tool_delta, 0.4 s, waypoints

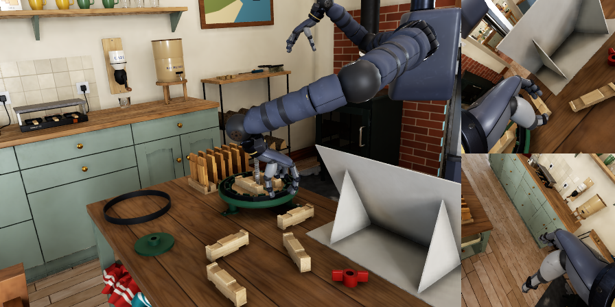R 320 71 1726, 0 100 0, -90 0 44, 96, tips 15 -12 123, 21 106 124, 4 106 125, -13 107 122, -28 104 102. L 113 417 931, 1 100 -1, -96 1 -27, 42, tips 15 -18 124, 24 -75 125, 7 -75 126, -10 -40 66, -21 -39 59. Base. Camera 560, -2 30 95, 100 7 0

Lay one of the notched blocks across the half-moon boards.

R500500500 L575510582499499508501t500500500m500499500r500500500l500500499
